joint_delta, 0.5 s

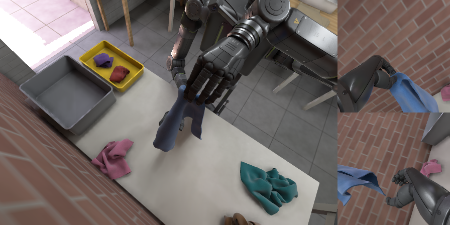R joints 14 7 -52 95 87 56 19, 490 4 229, 74 53 41, 58 -82 0, 50, tips 15 14 125, 21 79 125, 4 80 125, -12 80 121, -27 82 109. L joints 127 27 -87 101 58 -79 73, 520 34 580, 56 -6 -82, -82 8 -57, 0, tips 14 -44 122, 16 -60 126, 4 -58 126, -13 -53 122, -27 -52 109. Torso joints 349. Base. Camera 721 93 892, -38 -20 -90, -59 80 7

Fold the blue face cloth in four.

R520474508487508494478501t500500500i500501500r500500500l500500500 L500500500500500500500499t505474486i504524490m501511495r501501500l500500500 B500500500
